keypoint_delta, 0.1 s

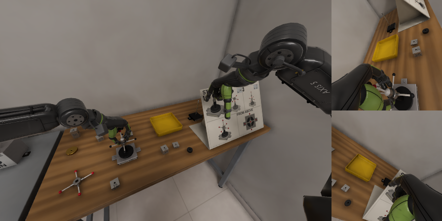R 183 218 350, 0 100 0, -27 0 96, 72, tips 15 -12 123, 15 105 124, 6 44 74, -10 41 67, -22 39 59. L -188 376 336, 0 100 0, -58 0 -82, 22, tips 15 -28 124, 24 -65 126, 7 -65 126, -10 -41 66, -21 -39 59. Base. Camera 1342, 0 56 83, 100 0 0

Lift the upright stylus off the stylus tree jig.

R500500500499500504501500496t500500500i500500500m500500500r500500500l500500500 L499501501490500509510500489t500500500i500500500m500500500r500500499l500500500 B500500500
